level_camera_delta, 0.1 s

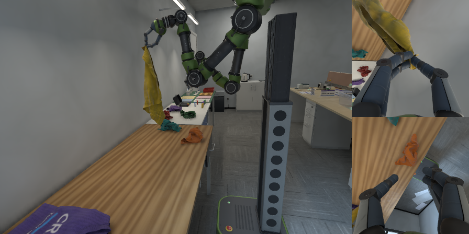R 122 194 1572, 0 100 0, 96 0 29, 51, tips 0 -35 146, 12 33 147, -12 33 147. L -157 -111 1219, -65 74 16, -74 -58 -33, 0, tips 0 8 144, 12 -4 147, -12 -6 145. Base. Camera 1411, -2 27 96, 100 6 0

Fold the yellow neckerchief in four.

R500501502500500500501t500500500i500501500m500501500 L499500503500500500500t500479489i500518491m500513494 B500500500
